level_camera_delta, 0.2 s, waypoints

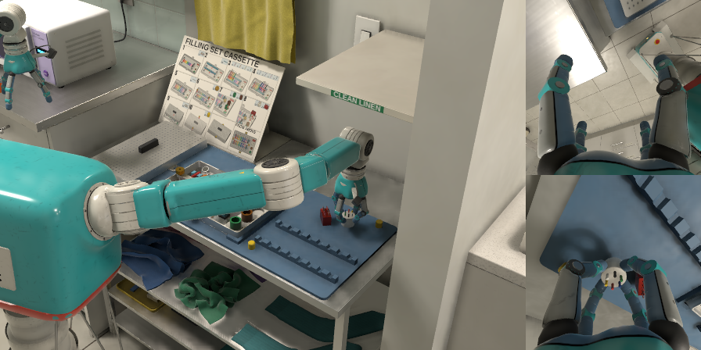R 219 986 1323, -1 100 0, -72 -1 69, 27, tips 0 -20 122, 21 0 122, 0 20 122, -20 0 123. L -650 779 1601, 0 100 0, 94 0 -35, 126, tips 0 73 123, 73 0 123, 0 -73 123, -73 0 123. Base. Camera 1789, 0 55 84, 100 0 0

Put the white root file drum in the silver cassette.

R477473506501490502485t500516492i475500487m500478488r524500487 L500500500 B500500500
